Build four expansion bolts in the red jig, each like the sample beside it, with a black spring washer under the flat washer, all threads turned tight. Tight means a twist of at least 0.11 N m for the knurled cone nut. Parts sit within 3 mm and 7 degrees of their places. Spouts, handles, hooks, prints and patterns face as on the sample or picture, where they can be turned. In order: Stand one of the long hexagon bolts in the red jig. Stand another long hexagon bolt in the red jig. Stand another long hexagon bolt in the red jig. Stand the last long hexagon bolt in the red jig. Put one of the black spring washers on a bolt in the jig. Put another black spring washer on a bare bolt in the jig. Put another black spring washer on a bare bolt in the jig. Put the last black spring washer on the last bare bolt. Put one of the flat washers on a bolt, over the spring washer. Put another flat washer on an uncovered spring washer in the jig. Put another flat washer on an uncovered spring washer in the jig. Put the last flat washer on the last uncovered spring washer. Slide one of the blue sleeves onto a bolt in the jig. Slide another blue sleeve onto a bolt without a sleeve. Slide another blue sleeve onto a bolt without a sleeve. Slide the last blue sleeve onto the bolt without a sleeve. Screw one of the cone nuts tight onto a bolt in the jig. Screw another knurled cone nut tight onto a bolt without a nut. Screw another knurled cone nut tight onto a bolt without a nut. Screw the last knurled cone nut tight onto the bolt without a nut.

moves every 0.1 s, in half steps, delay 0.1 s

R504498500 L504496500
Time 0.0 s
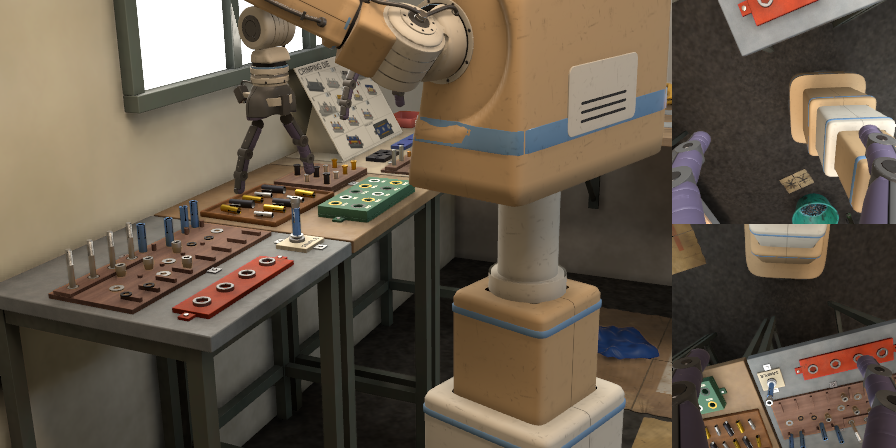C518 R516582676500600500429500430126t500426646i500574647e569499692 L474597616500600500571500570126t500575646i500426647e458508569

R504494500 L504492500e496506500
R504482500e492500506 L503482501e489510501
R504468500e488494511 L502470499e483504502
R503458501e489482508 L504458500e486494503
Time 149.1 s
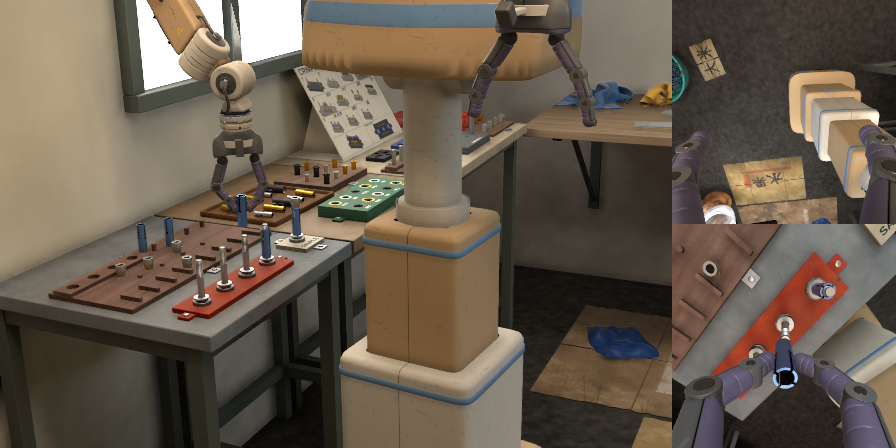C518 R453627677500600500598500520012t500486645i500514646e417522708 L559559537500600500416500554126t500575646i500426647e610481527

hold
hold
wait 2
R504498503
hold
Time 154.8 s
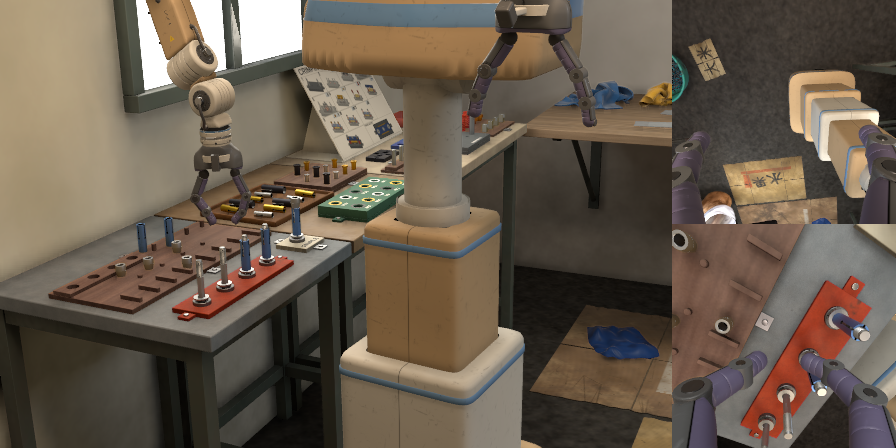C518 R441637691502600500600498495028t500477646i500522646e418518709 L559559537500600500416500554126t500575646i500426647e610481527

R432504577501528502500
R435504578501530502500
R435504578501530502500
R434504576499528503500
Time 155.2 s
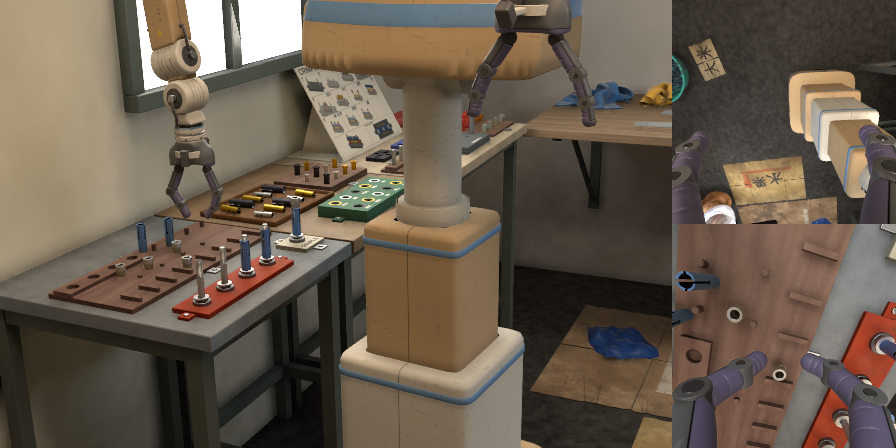C518 R426638708501600500596499473028t500477646i500522646e418512711 L559559537500600500416500554126t500575646i500426647e610481527

R435504578499528503500
R446502565501524502500
R456502553501518502500
R473506535501510502500
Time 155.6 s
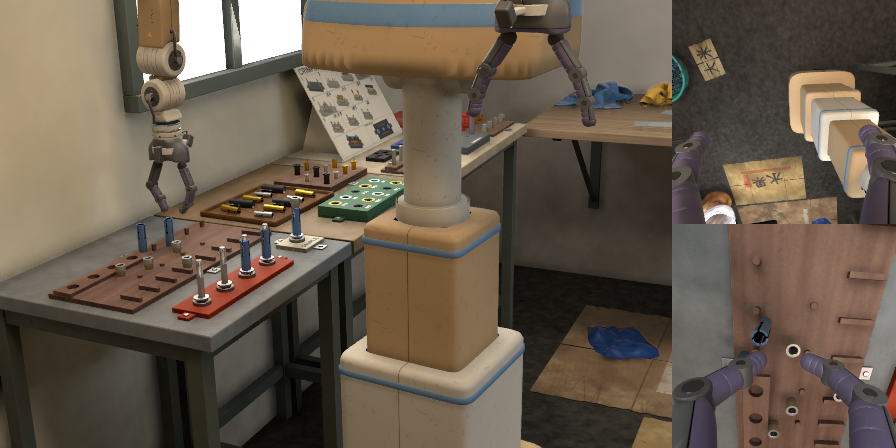C518 R412640723500600500589500455028t500477646i500522646e418514712 L559559537500600500416500554126t500575646i500426647e610481527

R487510518
R498506508500502500500
hold
hold
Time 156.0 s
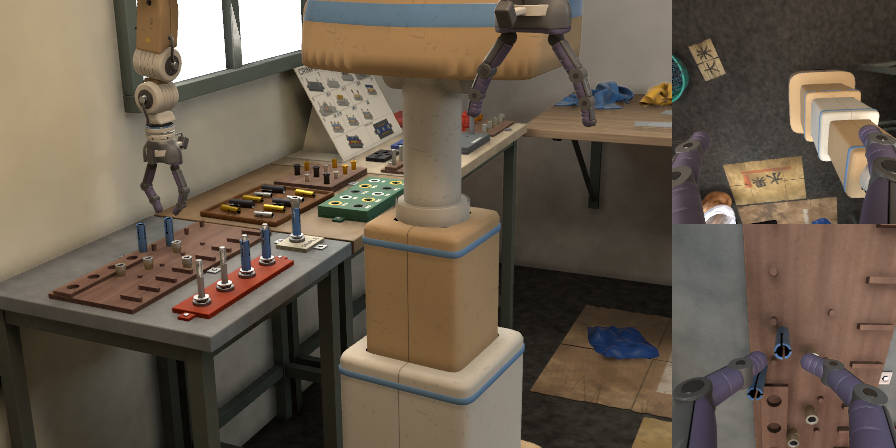C518 R408641727500600500588500452028t500477646i500522646e419517712 L559559537500600500416500554126t500575646i500426647e610481527

R502498499
hold
R503508501
R503516501
R503522501
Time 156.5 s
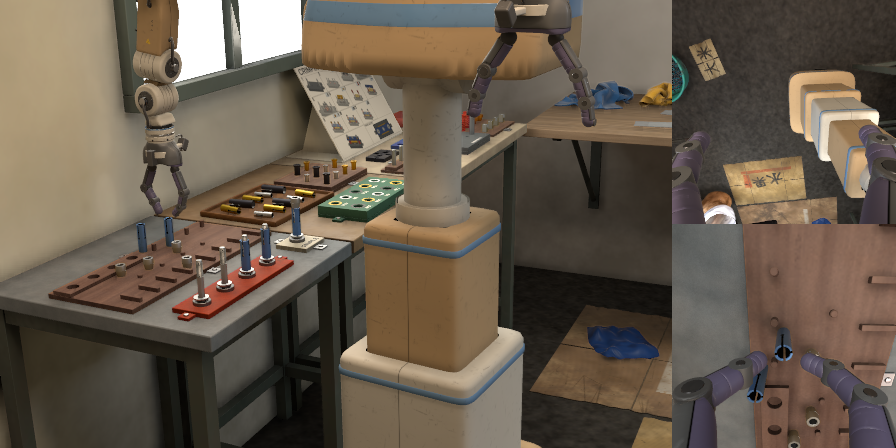C518 R409643726500600500588500452028t500477646i500522646e419518712 L559559537500600500416500554126t500575646i500426647e610481527

R501524502
R503526501
R502524499
R502522499
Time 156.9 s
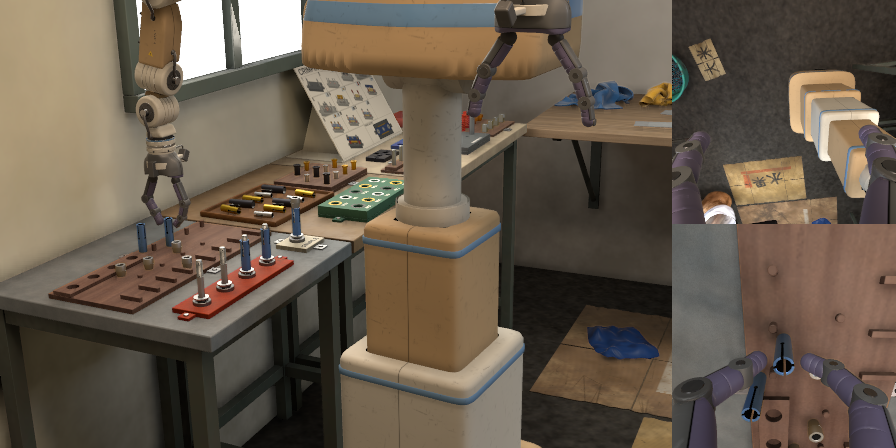C518 R408649727500600500588500452028t500477646i500522646e421525712 L559559537500600500416500554126t500575646i500426647e610481527

R503516501
R503508501
hold
hold
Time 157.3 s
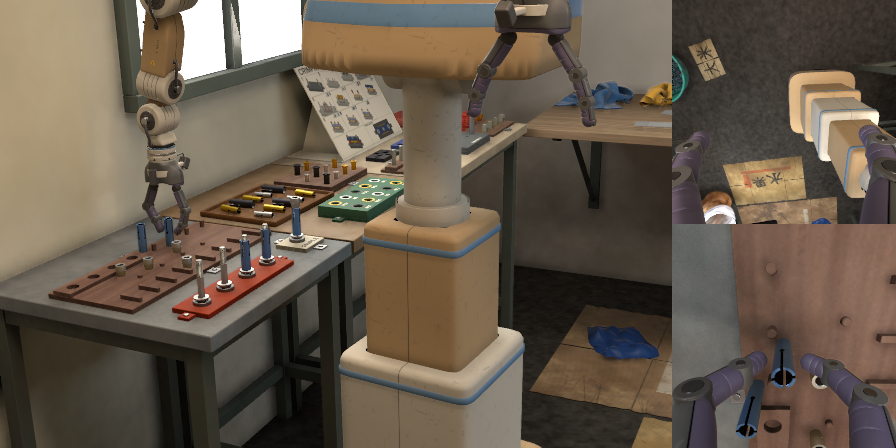C518 R408653727500600500588500452028t500477646i500522646e422529711 L559559537500600500416500554126t500575646i500426647e610481527

hold
Rt500504500i500496500
hold
Rt500504500i500496500
Rt500504500i500496500
Rt500504500i500496500
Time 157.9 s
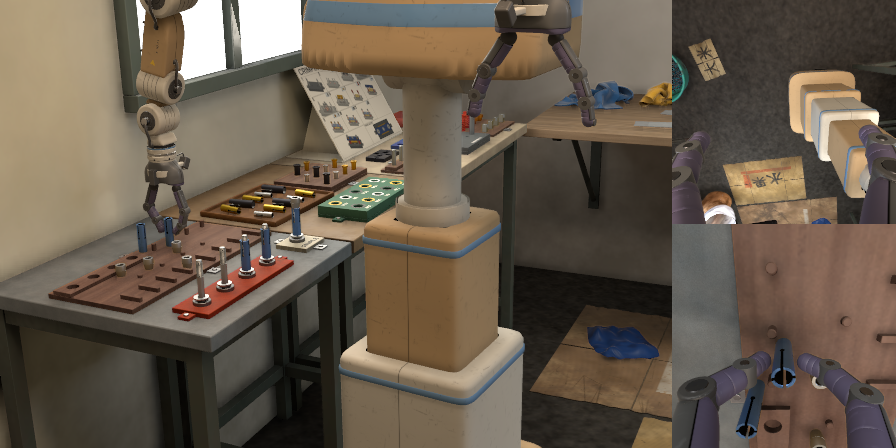C518 R408653727500600500588500452021t500481646i500519646e422529711 L559559537500600500416500554126t500575646i500426647e610481527

Rt500504500i500496500
Rt500504500i500496500
Rt500502499i500497499
Rt500505497i500491496
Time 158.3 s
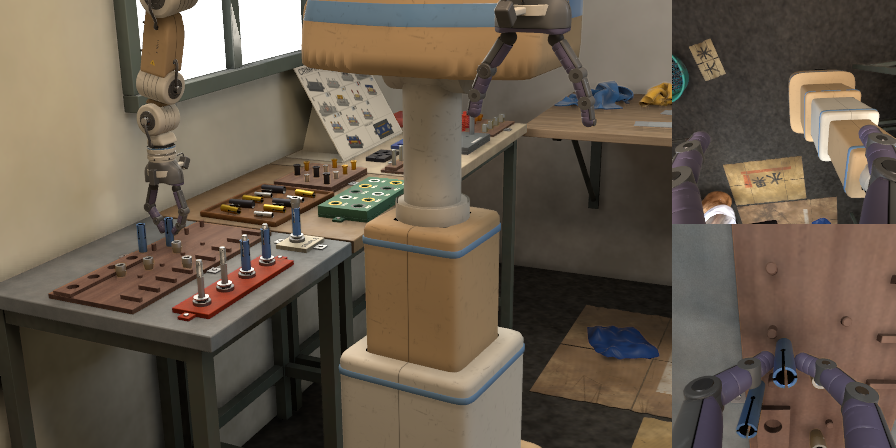C518 R408652727500600500588500452015t500484646i500516647e422529711 L559559537500600500416500554126t500575646i500426647e610481527

Rt500509496i500485493
R503492501t500510496i500485494
R503484501
R504472495
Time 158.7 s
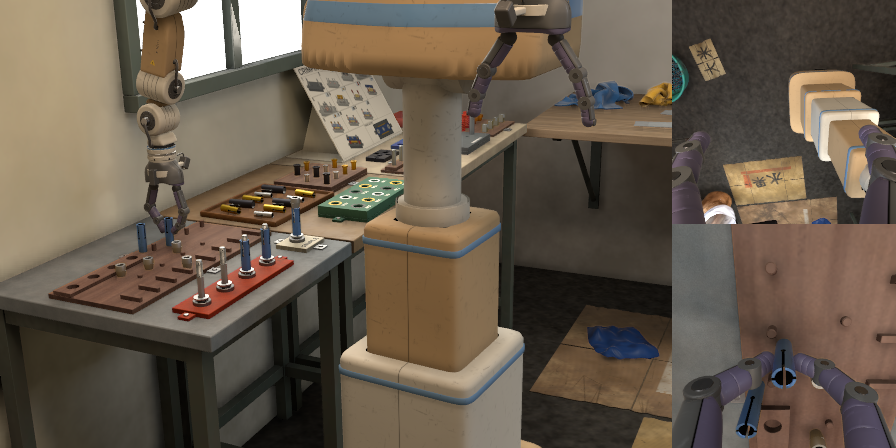C518 R408652727500600500588500452012t500485645i500514646e422529711 L559559537500600500416500554126t500575646i500426647e610481527

R510458485
R521456466
R535460438500502500500
R546468421500504500500
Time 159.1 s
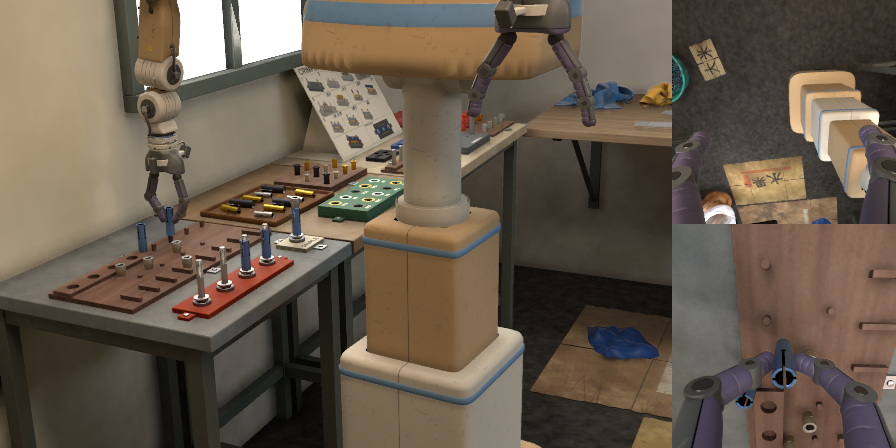C518 R410645723500600500588500452012t500485645i500514646e419520711 L559559537500600500416500554126t500575646i500426647e610481527

R551472412500504500500
R551472409499504498500
R551472409
R553474408500504500500
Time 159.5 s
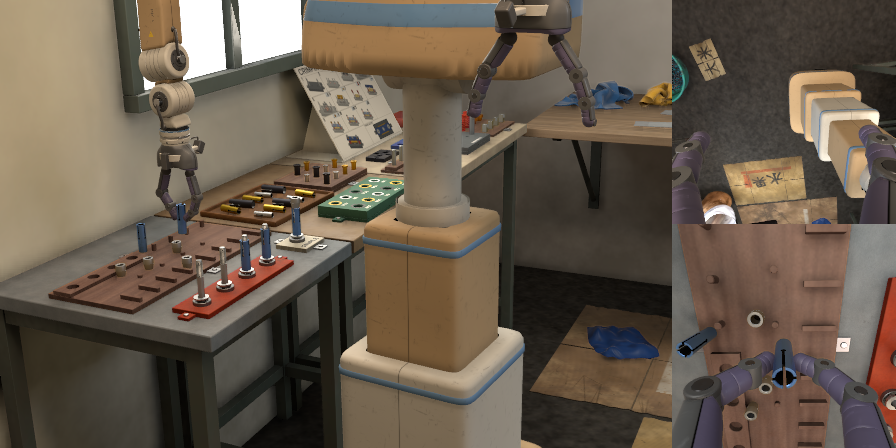C518 R421639704500600500586501449012t500485645i500514646e417512710 L559559537500600500416500554126t500575646i500426647e610481527

R552474411500504500500
R552472411499504498500
R553474408
R551474409500504500500
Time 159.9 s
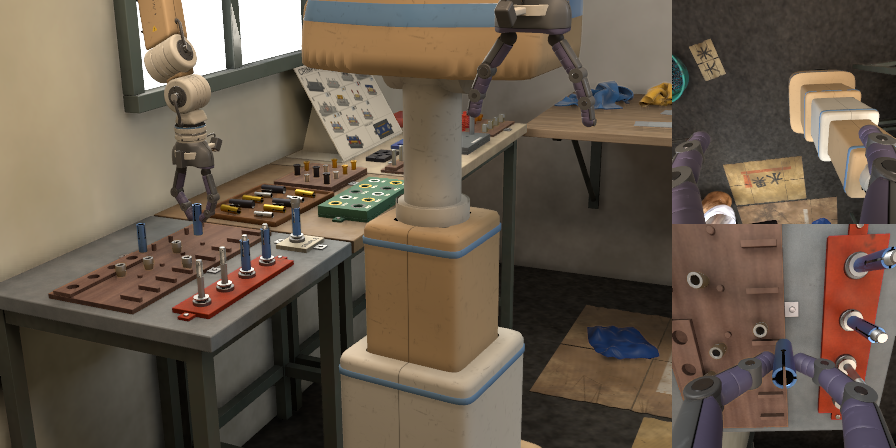C518 R432633684500600500585500447012t500485645i500514646e416514709 L559559537500600500416500554126t500575646i500426647e610481527

R548476416e493552465
R543478427500502500500e491550457
R534482444
R522492465
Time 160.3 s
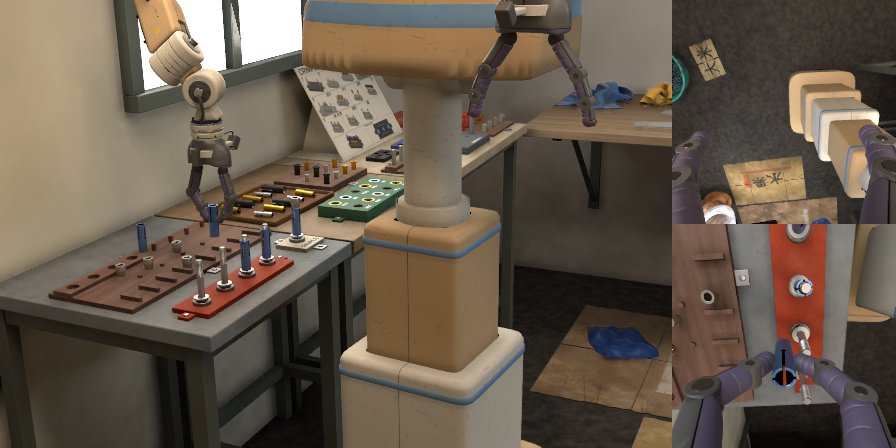C518 R442628665499600500584500445012t500485645i500514646e415524702 L559559537500600500416500554126t500575646i500426647e610481527

R513502482
R506506494
hold
hold
